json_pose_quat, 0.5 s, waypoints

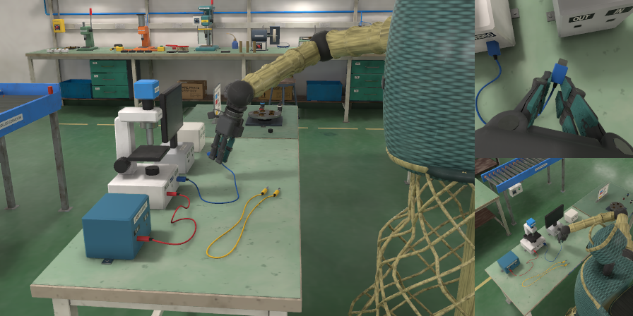R 713 -212 85, 33 1 -94, -31 -94 -12, 19. Base. Camera 264 1351 598, 23 -92 -31, -97 -24 -1
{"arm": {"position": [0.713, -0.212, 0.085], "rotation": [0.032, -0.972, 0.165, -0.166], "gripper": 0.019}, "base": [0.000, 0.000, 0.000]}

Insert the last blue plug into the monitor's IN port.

{"arm": {"position": [0.761, -0.332, 0.075], "rotation": [-0.015, -0.998, -0.039, -0.040], "gripper": 0.000}}
